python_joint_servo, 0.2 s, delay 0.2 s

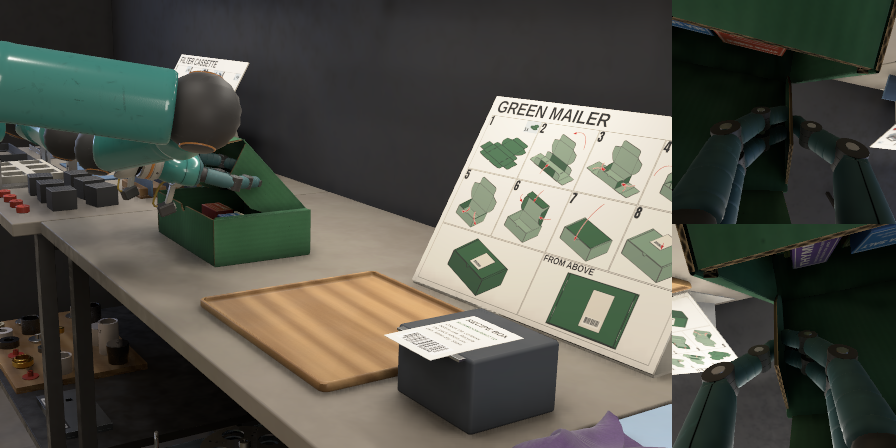R joints 86 44 -90 126 0 -104 26, 529 -92 129, 96 -9 -25, 13 98 13, 0, tips 0 -10 144, 12 3 144, -12 6 145. L joints 68 46 -72 129 -10 -101 10, 526 122 124, 96 11 -26, -14 98 -13, 0, tips 0 12 145, 12 -2 143, -12 -3 144. Torso joints 466. Base. Camera -77 -1351 385, 50 83 -23, 86 -52 1
right.servo_j([1.508, 0.771, -1.565, 2.203, 0.003, -1.807, 0.451])
right.gripper.move(0.000)
right.move_thumb(0.000, -0.010, 0.144)
right.move_index(0.012, 0.003, 0.144)
right.move_middle(-0.012, 0.006, 0.145)
left.servo_j([1.189, 0.809, -1.260, 2.246, -0.171, -1.758, 0.167])
left.gripper.move(0.000)
left.move_thumb(0.000, 0.012, 0.145)
left.move_index(0.012, -0.002, 0.143)
left.move_middle(-0.012, -0.003, 0.144)
torso.move(0.466)
base.move(0.000, 0.000, 0.000)

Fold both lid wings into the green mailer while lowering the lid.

right.servo_j([1.507, 0.772, -1.571, 2.187, 0.004, -1.783, 0.444])
right.move_thumb(0.000, 0.008, 0.135)
right.move_index(0.012, -0.014, 0.134)
right.move_middle(-0.012, 0.001, 0.143)
left.servo_j([1.194, 0.797, -1.255, 2.238, -0.165, -1.771, 0.163])
left.move_thumb(0.000, 0.014, 0.145)
left.move_index(0.012, -0.003, 0.143)
left.move_middle(-0.012, -0.004, 0.145)
